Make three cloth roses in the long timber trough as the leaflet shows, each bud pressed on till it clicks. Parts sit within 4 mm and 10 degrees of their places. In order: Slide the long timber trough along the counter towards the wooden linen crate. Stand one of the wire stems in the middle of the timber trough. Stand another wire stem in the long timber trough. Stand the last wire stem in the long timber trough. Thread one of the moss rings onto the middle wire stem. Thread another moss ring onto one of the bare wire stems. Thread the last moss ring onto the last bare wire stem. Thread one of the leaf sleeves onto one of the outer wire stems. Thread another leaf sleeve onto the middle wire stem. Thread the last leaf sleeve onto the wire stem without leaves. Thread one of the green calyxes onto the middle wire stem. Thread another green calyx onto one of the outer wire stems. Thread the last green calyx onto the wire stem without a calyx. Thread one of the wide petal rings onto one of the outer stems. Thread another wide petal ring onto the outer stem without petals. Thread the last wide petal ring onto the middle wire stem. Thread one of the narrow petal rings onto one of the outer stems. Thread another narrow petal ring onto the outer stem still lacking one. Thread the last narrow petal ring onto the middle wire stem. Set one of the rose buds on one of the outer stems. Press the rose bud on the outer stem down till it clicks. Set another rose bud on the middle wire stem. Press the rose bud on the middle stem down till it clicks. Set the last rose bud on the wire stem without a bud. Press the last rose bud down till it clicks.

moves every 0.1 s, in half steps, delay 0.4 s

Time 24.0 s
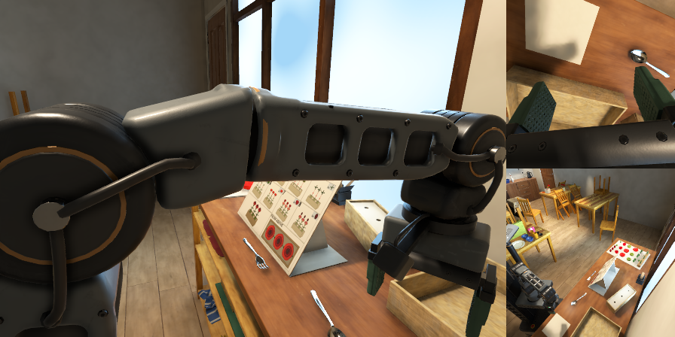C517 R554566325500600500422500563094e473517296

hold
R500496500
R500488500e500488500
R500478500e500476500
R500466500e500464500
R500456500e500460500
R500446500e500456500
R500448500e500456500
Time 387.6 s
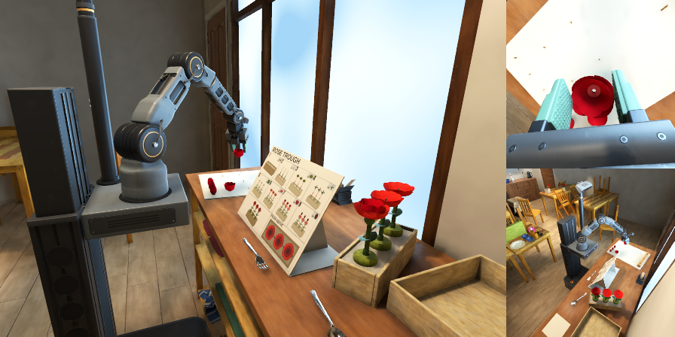C517 R489578597512589544597500474049e445487514

R563438426500512500500
R563438426498512499500
R562440428498512499500
R562438428500512500500
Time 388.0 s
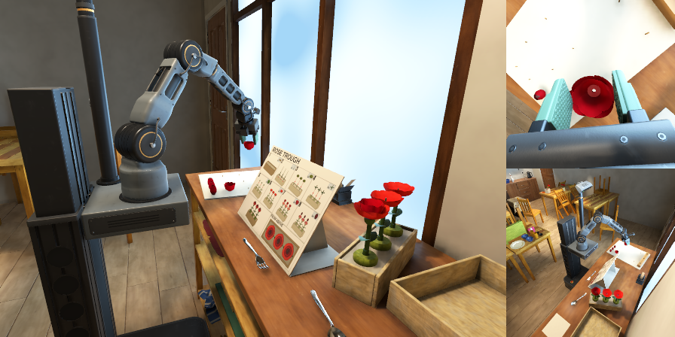C517 R502565582515589543594500466049e445480503

R562438430500510500500
R557442435500510500500
R545456446500508500500
R532468462500506500500
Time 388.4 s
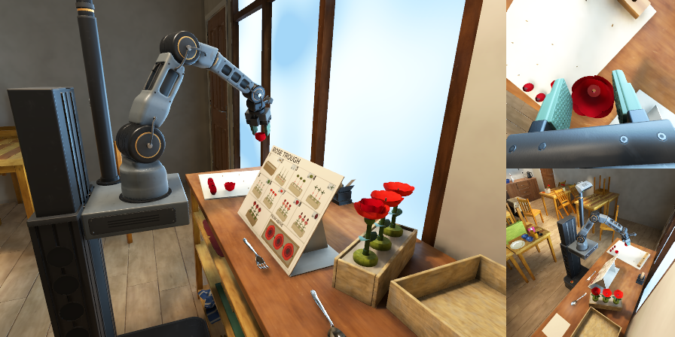C517 R515552567519589542591500458049e445476494

R518484482
R507494495
hold
hold
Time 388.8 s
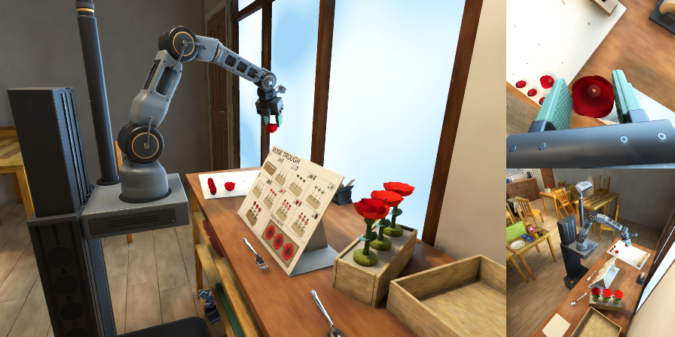C517 R525542555521589541588500453049e446475489

hold
B494500500
B483500500
B469500500
B458500501
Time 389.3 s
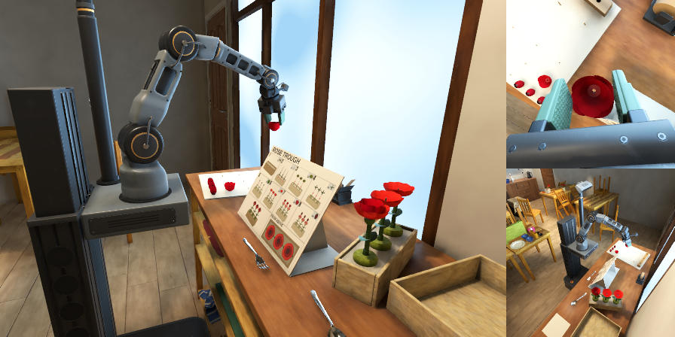C517 R526541554522589540588500453049e446475488

B449500501
R498500499 B441500501
B435500501
B432500501
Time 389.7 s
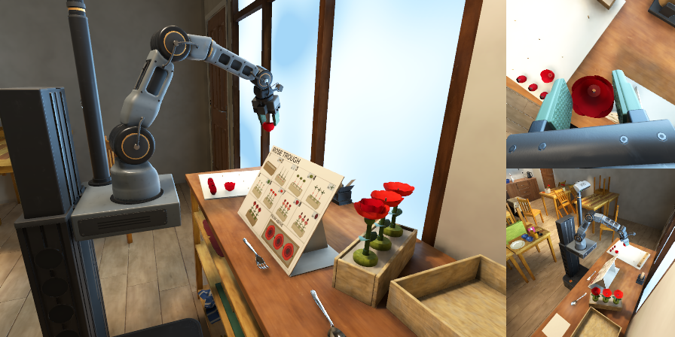C517 R515541551521589540588500453049e435475485

B433500501
B436500501
B441500501
B448500501
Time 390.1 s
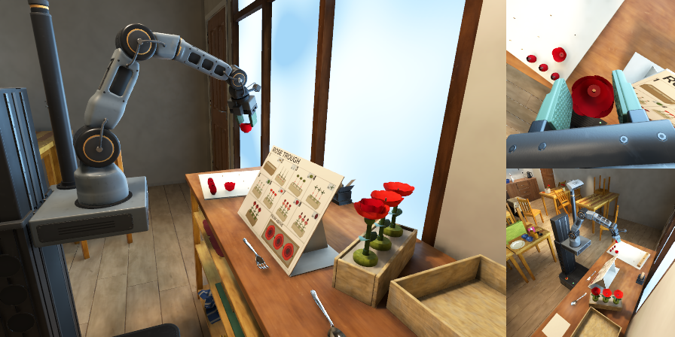C517 R490541542521589540588500453049e410475476

B458500501
B469500500
B482500500
B493500498
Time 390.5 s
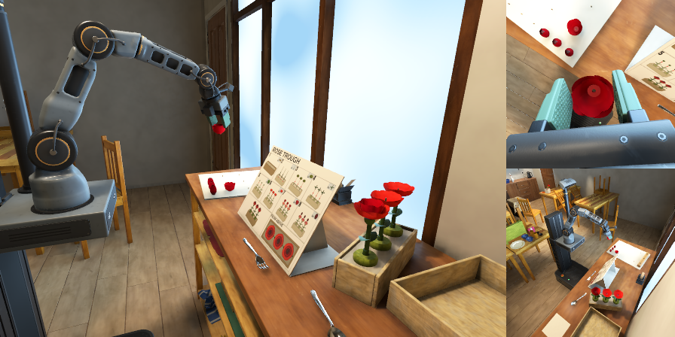C517 R466541534522589541588500453049e387475468

B500500492
B501500481
R501500498 B500500468
B500500457
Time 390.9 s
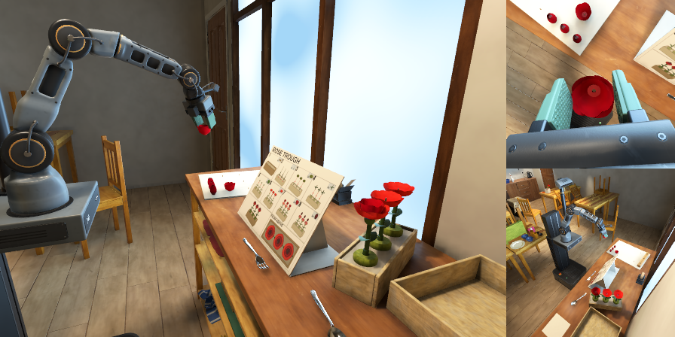C517 R458541531522589541588500453049e379475465

R501500498500502500500 B500500447
R503500499 B500500439
B500500432
R501500498 B500500426
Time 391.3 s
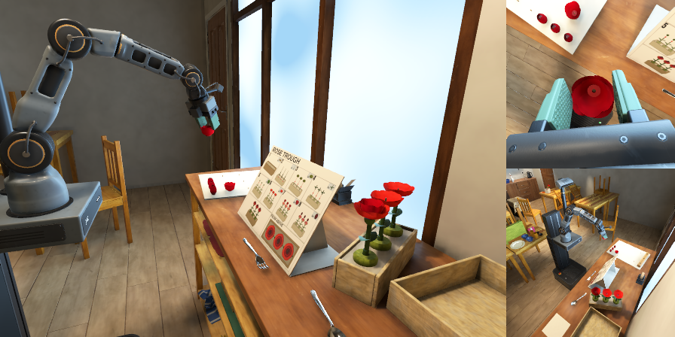C517 R465541521525589539584500446049e381475461

R500500498 B500500422
R500500498 B500500418
B500500416
B500500417
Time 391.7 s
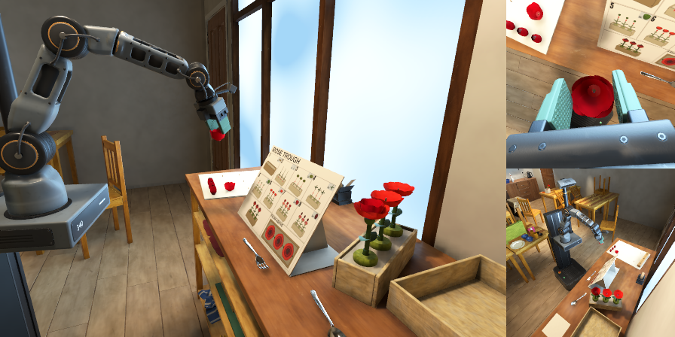C517 R478542495532589533572500431049e384475452

B500500420
B500500423
B500500428
B500500435
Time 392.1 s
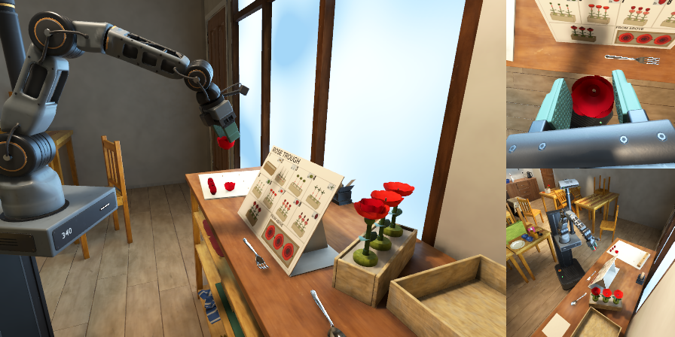C517 R487542460538589525554500416049e385475441

B500500444
B500500454
R499500502 B500500464
B500500475
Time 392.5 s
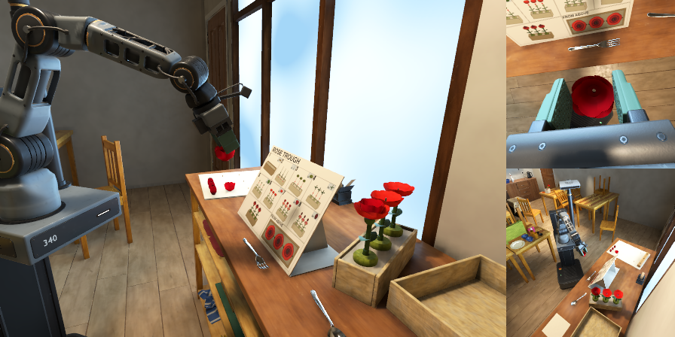C517 R488542428543589516535500406049e384475430

R501500502 B500500486
R501500504 B505500496
B516500501
B532500502
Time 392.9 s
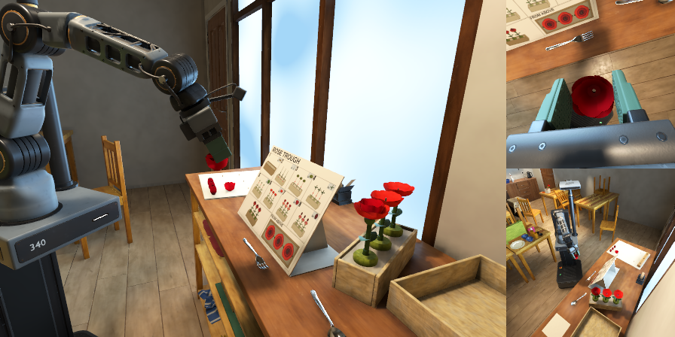C517 R485542411544589511524500403049e383475425

B545500501
R503502497501498502500 B553500500
B553500500
B547500501
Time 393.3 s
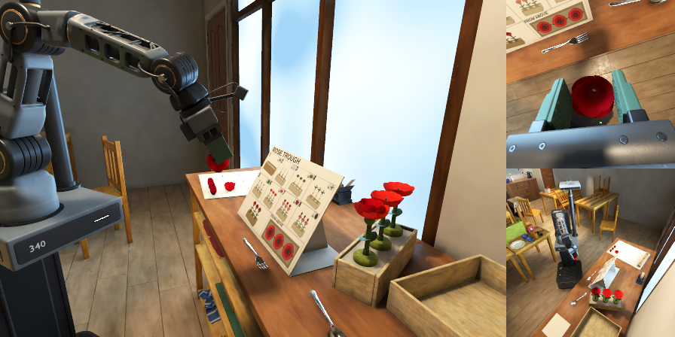C517 R490541408545589511524500403049e388475422

B534500501
B518500501
B506500504
B505500513
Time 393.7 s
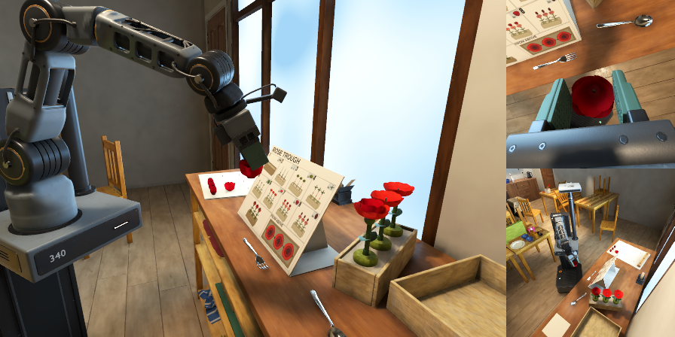C517 R510542397544589511525500403049e407475412

B511500525
R504502500 B517501537
B522501547
R501500504 B526502556
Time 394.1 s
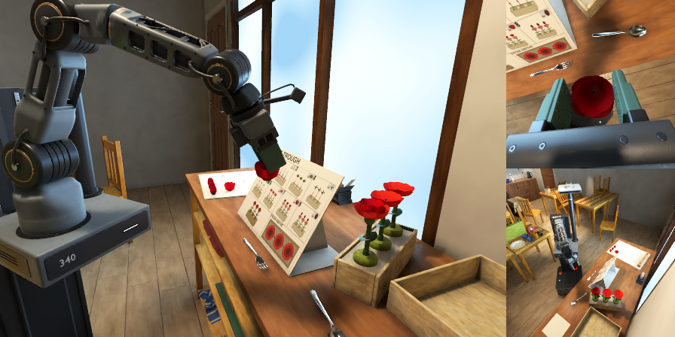C517 R514541397544589512526500403049e412475410

B529502563
B532502570
B535503575
B537503580
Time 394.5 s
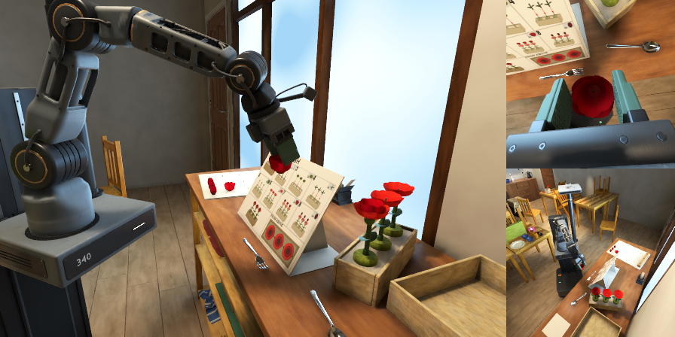C517 R524541414542589517538500408049e421475413

R500500502 B538503581
B539503580
B539503581
B536503577
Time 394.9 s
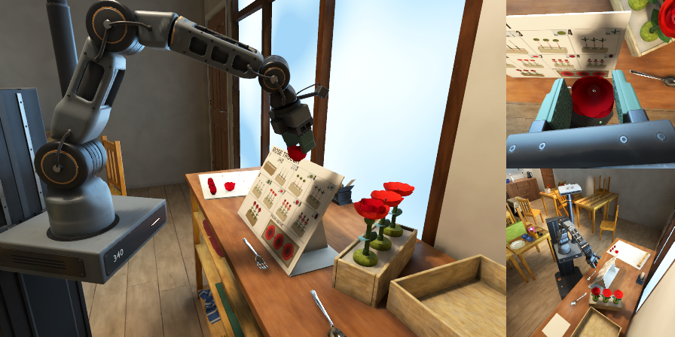C517 R537542444537589526557500418049e436475420

B534503572
B531502567
B528502559
R501500498 B524502550
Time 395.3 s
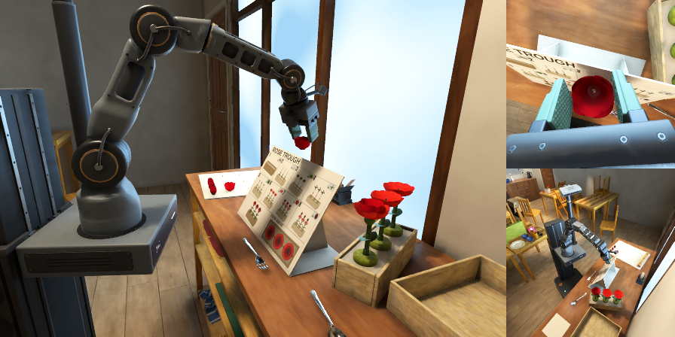C517 R543542478530589534575500434049e450475432

B520501541
B514501529
B509501519
R499498497
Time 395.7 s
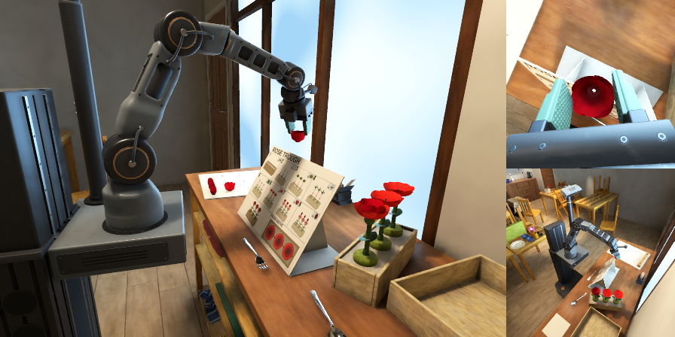C517 R541542504523589539585500448049e459475442

R502500496
R502500496
hold
hold
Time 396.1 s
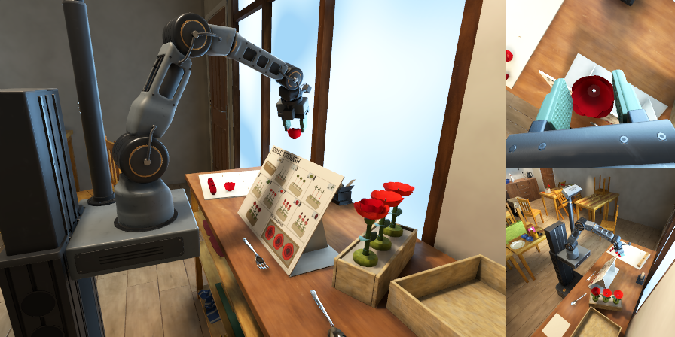C517 R540542513521589540588500453049e461475446

R516504481500504500500 B500500500
R533510456500508500500
R554516433500514500500
R565520421500518500500
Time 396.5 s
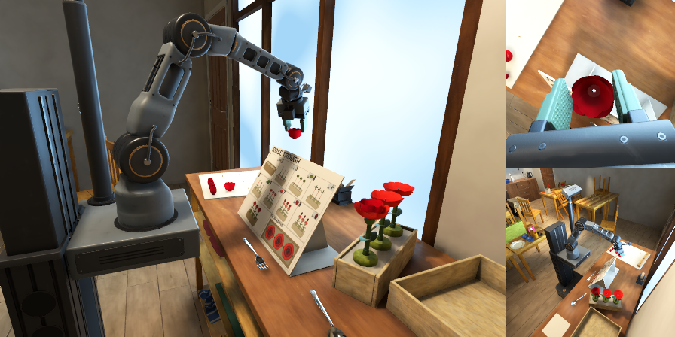C517 R541542512521589540588500453049e461475446

R571522412500518500500
R572522411500518500500
R572522411498518499500
R569522412498518499500
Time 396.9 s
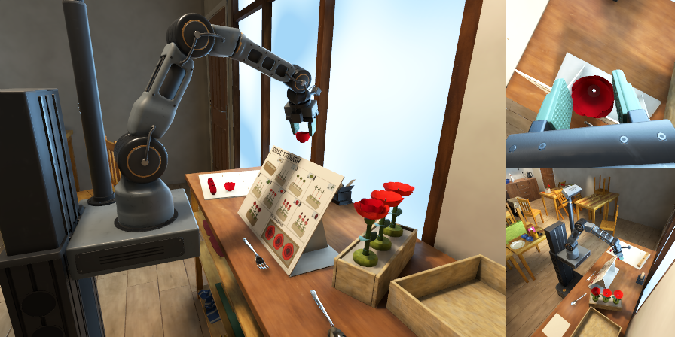C517 R551544500524589538584500446049e465476443

R569522412498518499500
R572520411501520498500
R572520411501520498500
R571520412500518500500
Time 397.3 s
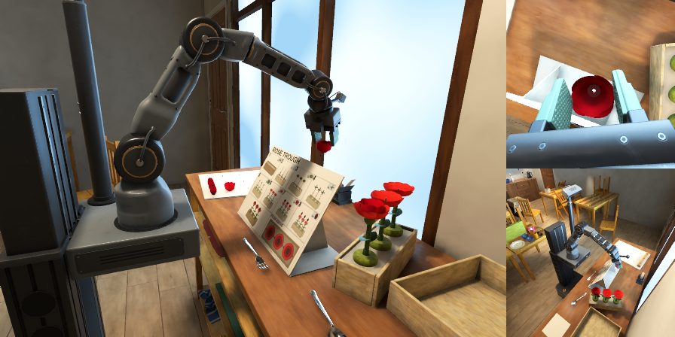C517 R565549481529589535576500435049e473480439

R572522411498518499500
R573522413498518499500
R572522420500518500500
R569522429500516500500
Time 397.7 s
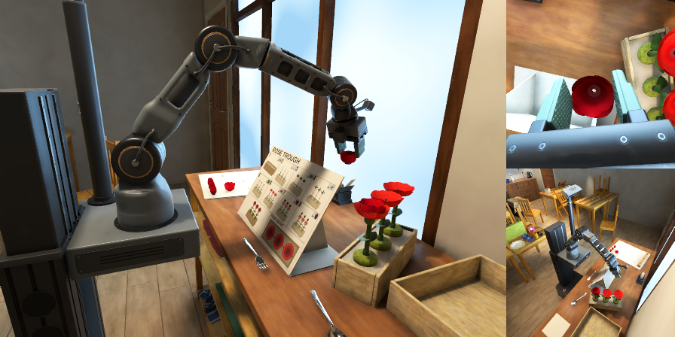C517 R580553463533589531567501426049e483486434

R560520452499512497500
R547516474499508497500
R524508492
R507504499500502500500
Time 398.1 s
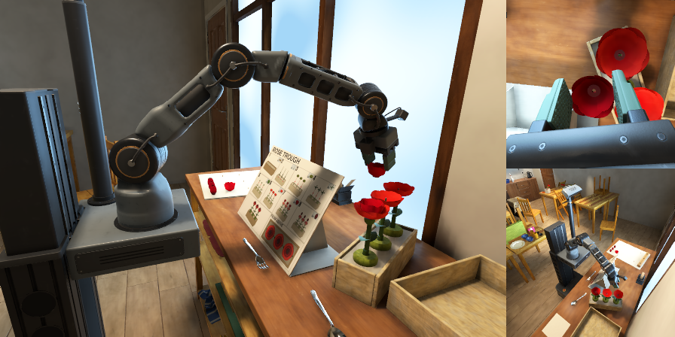C517 R595558446536589526557501418049e493496429

hold
hold
R515500510
R529502519
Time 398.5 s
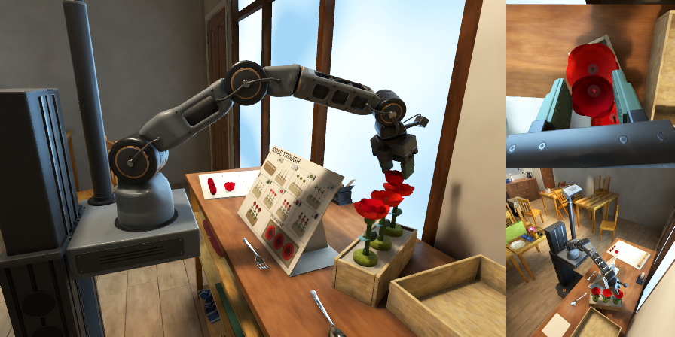C517 R601561442538589524554500416049e498502428

R530512520
R520518514
R508512506
R504502502
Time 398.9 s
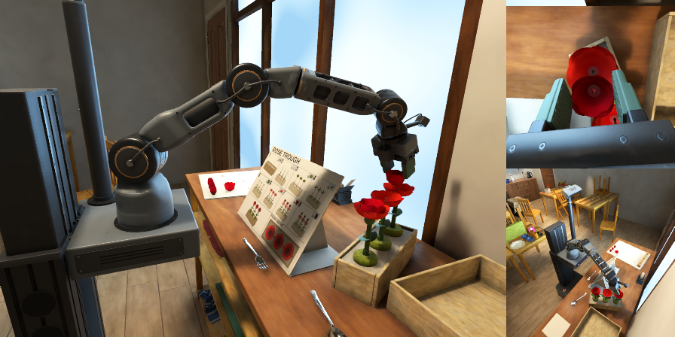C517 R604561444538589524554500416049e500506429

hold
hold
hold
R501504498
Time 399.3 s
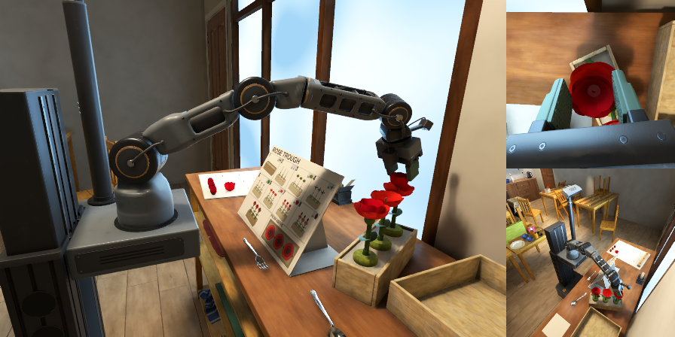C517 R607563446538589524554500416049e503511430

R501508498
R501510498
R500510500
R498510499
R498510499
